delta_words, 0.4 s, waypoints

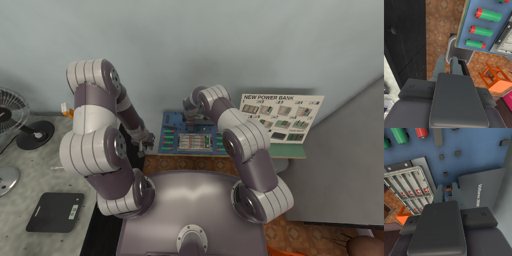R -7 803 475, 0 100 0, 4 0 100, 22. L -230 742 312, 0 100 0, 100 0 -3, 19. Base. Camera 1727, 0 86 50, 100 0 0

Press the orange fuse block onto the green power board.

R down 11 ccw 1 L right 0 B500501500
